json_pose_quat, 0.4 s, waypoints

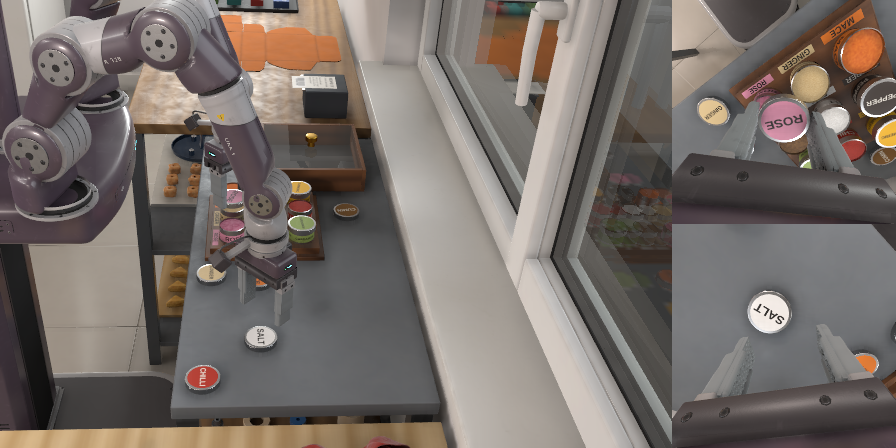R 400 -288 58, -1 2 -100, -71 71 2, 70. L 340 -11 107, 0 1 -100, 70 71 1, 54. Base. Camera 376 -1296 893, 11 83 -55, 99 -9 6
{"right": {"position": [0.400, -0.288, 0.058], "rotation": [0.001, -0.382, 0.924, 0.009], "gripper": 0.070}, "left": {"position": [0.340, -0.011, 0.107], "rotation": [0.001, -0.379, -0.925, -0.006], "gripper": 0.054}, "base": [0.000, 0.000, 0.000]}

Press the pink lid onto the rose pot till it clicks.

{"right": {"position": [0.392, -0.313, 0.042], "rotation": [-0.002, -0.381, 0.924, 0.004]}, "left": {"position": [0.340, -0.039, 0.097], "rotation": [-0.001, -0.379, -0.925, 0.000], "gripper": 0.044}}
